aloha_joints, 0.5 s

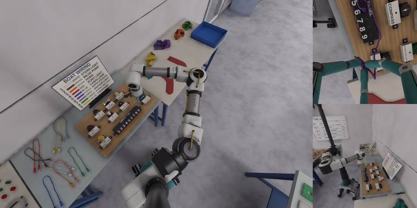R joints 103 53 -98 104 -91 89 -99, 510 -225 236, 11 -7 -99, 85 -51 13, 9, tips 0 -15 200, 7 3 199, -8 4 199. Torso joints 447. Base. Camera 33 -47 1101, 38 -27 -89, -59 -81 0
[1.790, 0.934, -1.717, 1.817, -1.581, 1.551, -1.731, 0.05, 0.000, -0.015, 0.200, 0.007, 0.003, 0.199, -0.008, 0.004, 0.199, 0.447, 0.000, 0.000, 0.000]

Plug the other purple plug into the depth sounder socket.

[1.788, 0.948, -1.717, 1.818, -1.581, 1.547, -1.743, 0.00, 0.000, -0.015, 0.200, -0.001, 0.001, 0.196, -0.001, 0.003, 0.197, 0.447, 0.000, -0.001, 0.000]
